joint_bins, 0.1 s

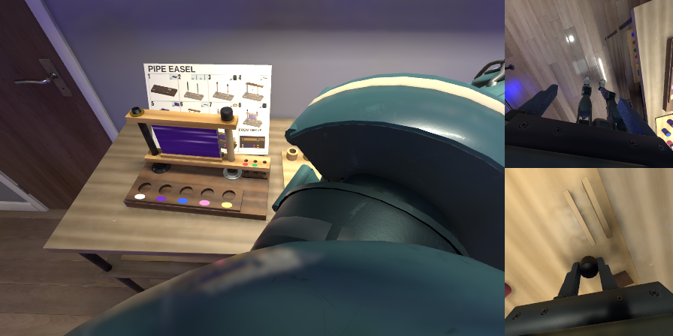R joints 92 116 -136 64 -68 51 104, 32 -726 25, -1 0 -100, 30 -95 0, 31. L joints 105 50 -86 118 -74 99 -110, 376 180 337, 0 0 -100, 0 -100 0, 110. Torso joints 500. Base. Head -56 48. Camera 73 -65 586, 37 -55 -74, -83 -56 0

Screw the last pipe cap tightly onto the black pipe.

118 131 140 134 126 131 129 1 128 128 128 128 128 128 128 255 128 128 128 128 128 128
